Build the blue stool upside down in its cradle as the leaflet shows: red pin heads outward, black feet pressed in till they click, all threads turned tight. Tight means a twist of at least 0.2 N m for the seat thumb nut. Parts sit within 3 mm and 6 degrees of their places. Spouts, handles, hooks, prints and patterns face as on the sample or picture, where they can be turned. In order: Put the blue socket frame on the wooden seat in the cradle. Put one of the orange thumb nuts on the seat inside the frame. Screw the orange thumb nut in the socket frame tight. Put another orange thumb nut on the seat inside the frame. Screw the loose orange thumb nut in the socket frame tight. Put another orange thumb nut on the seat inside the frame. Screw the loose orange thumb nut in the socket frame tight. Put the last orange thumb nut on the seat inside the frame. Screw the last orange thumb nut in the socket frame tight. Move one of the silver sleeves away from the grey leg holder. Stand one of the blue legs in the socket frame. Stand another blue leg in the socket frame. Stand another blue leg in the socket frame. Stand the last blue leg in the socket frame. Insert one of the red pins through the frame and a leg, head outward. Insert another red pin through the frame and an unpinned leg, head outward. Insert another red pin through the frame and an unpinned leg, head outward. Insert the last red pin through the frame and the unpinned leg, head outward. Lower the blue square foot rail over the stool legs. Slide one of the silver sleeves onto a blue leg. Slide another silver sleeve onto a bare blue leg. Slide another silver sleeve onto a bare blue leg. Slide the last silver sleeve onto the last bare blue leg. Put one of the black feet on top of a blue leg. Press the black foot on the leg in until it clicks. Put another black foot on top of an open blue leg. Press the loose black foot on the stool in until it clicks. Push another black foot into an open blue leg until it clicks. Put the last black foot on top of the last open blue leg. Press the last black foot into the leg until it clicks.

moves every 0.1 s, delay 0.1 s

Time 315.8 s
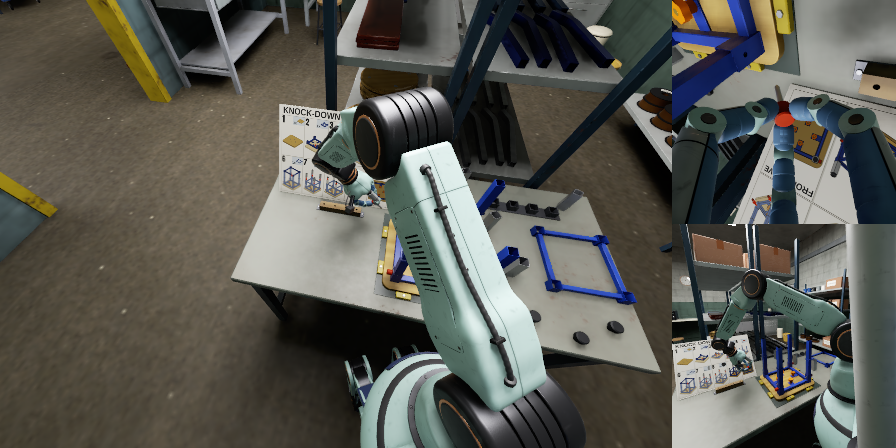C557 R532665383562578506444539573011t500487646i512507646m488506646e518557322

R506511496490496485500
R506512497490496485500
R505513497489496486500
R504513497488497486500
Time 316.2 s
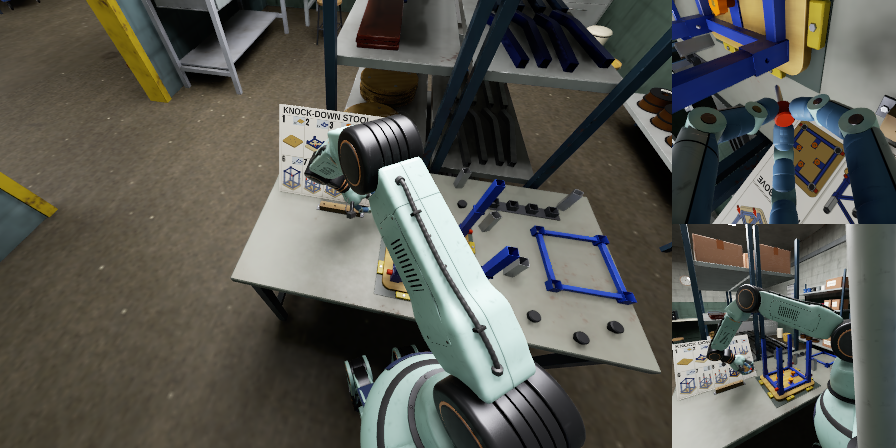C557 R535669381577564499451561562011t500487646i512507646m488506646e513571326

R504513498488497486500
R504514499488497486500
R504514498488498486500
R503513498489499487500
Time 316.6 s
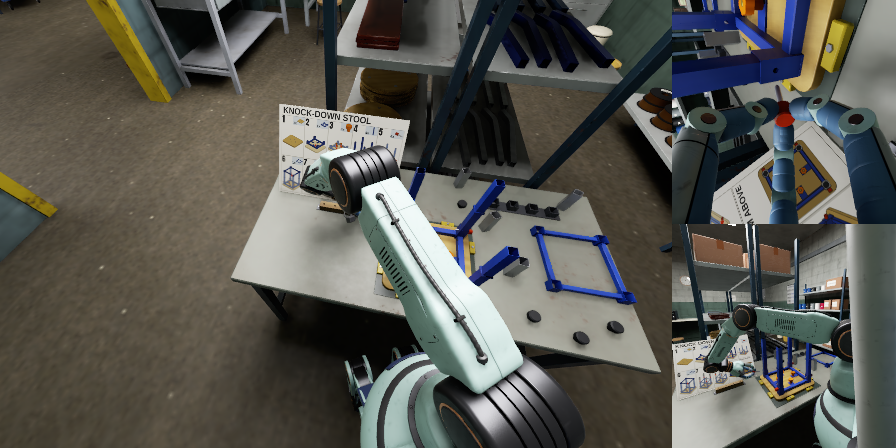C557 R537674380589545492463580547011t500487646i512507646m488506646e510590328

R502513499489499488500
R502511499490499490500
R501509499492499492500
R501505499495500495500
